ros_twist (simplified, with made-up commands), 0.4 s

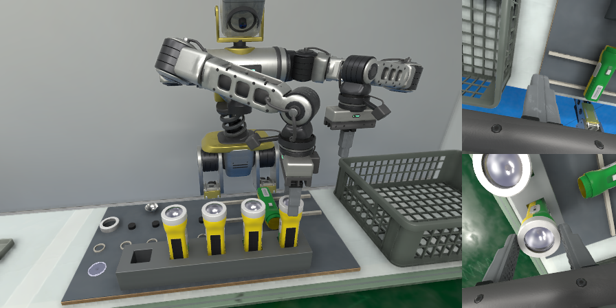R 516 38 182, 0 1 -100, -98 18 0, 52. L 378 224 219, 0 0 -100, -1 -100 0, 0. Base. Camera 957 -138 520, -89 10 -44, 12 99 -2

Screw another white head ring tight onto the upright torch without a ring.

right_twist: {linear: {x: 0.002, y: 0.001, z: 0.000}, angular: {x: 0.00, y: 0.02, z: -0.01}}
right_gripper: {position: 0.060}
left_twist: {linear: {x: 0.000, y: 0.000, z: 0.000}, angular: {x: 0.00, y: 0.00, z: 0.00}}
left_gripper: {position: 0.000}
cmd_vel: {linear: {x: 0.000, y: 0.000}, angular: {z: 0.000}}
